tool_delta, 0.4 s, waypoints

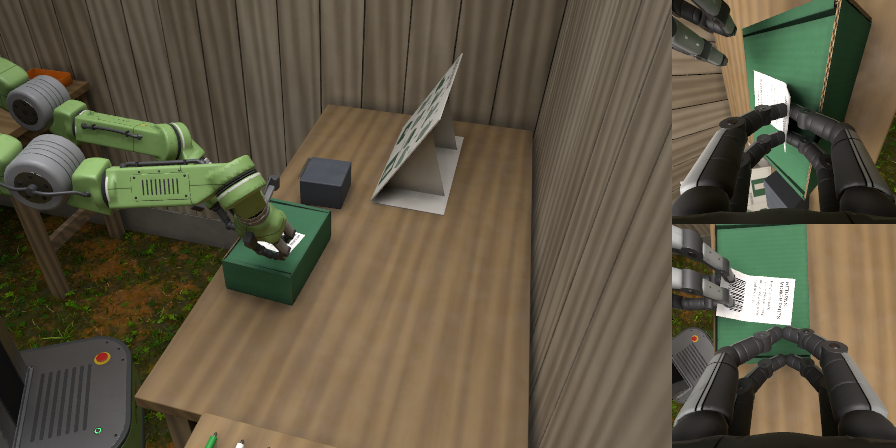R -120 726 860, 15 89 43, 94 0 -33, 0, tips 19 -8 145, 18 5 146, -18 9 146, -18 -4 146. L -169 757 969, 70 67 -25, -63 74 22, 0, tips 19 8 144, 18 -3 143, -18 -4 144, -18 7 145. Base. Camera 1640, 0 61 79, 100 0 0

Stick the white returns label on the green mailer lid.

R510501507t500502500i500497499m500497499r500503499 L501500501500498499500t500490495i500515492m500518490r500482491 B500500500
